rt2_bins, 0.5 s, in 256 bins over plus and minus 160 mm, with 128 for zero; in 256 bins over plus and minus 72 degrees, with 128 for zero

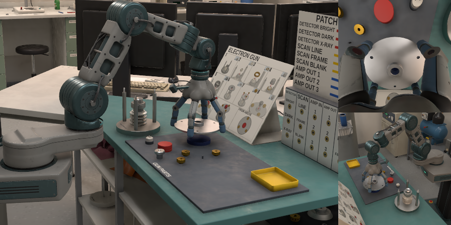R 593 216 70, -1 0 -100, 47 88 0, 150, tips 0 -84 158, 85 0 159, 0 86 159, -85 0 159. Base. Camera 217 -1446 625, 16 94 -29, 99 -16 2

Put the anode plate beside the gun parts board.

0 130 127 99 128 128 128 39 128 128 128 128 128 128 128 128 128 128 128 128 128 128 128
